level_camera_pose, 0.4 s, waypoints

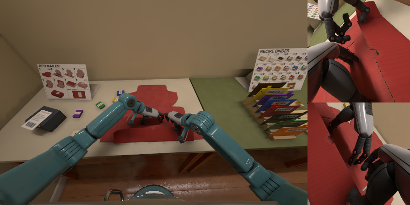R 96 526 306, -5 100 8, -53 -10 84, 29, tips 16 17 106, 16 78 107, 6 44 74. L -10 551 342, 1 100 2, -98 2 -19, 96, tips 15 11 123, 21 -104 125, 3 -109 124. Base. Head 0 48. Camera 566, 0 74 67, 100 0 0
R524632327495600508447490584029t500500500i500500500m500500500 L497638335501600502402502481096t500500500i500500500m500500500 B500500500 E500500

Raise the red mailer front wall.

R524631325495599509447490584026t498501499 L496642334498600500402498482087t499495501m504520503 E499500
